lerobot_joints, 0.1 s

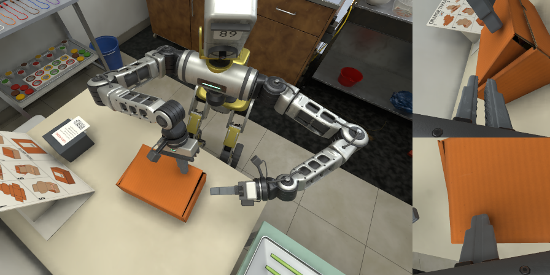R joints 102 16 -77 96 -90 88 -98, 442 37 125, 26 25 -93, 2 -97 -25, 0. L joints 88 73 -89 111 -22 32 -143, 470 152 124, 37 -91 -20, -38 5 -92, 10. Torso joints 222. Base. Camera 642 175 728, -48 -17 -86, -38 93 3
{"right_j1.pos": 102.1, "right_j2.pos": 16.3, "right_j3.pos": -77.0, "right_j4.pos": 96.1, "right_j5.pos": -89.6, "right_j6.pos": 88.1, "right_j7.pos": -97.9, "right_grip.pos": 0, "left_j1.pos": 87.9, "left_j2.pos": 73.5, "left_j3.pos": -89.2, "left_j4.pos": 111.4, "left_j5.pos": -22.3, "left_j6.pos": 31.6, "left_j7.pos": -142.7, "left_grip.pos": 9, "t1.pos": 222.0, "forward.pos": 0.0, "left.pos": 0.0, "turn_left.pos": 0.0}

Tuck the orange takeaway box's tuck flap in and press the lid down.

{"right_j1.pos": 99.9, "right_j2.pos": 17.2, "right_j3.pos": -78.6, "right_j4.pos": 98.8, "right_j5.pos": -91.9, "right_j6.pos": 86.1, "right_j7.pos": -96.3, "right_grip.pos": 0, "left_j1.pos": 89.6, "left_j2.pos": 75.7, "left_j3.pos": -89.2, "left_j4.pos": 109.7, "left_j5.pos": -21.0, "left_j6.pos": 35.7, "left_j7.pos": -143.0, "left_grip.pos": 9, "t1.pos": 221.6, "forward.pos": 0.0, "left.pos": 0.0, "turn_left.pos": 0.0}
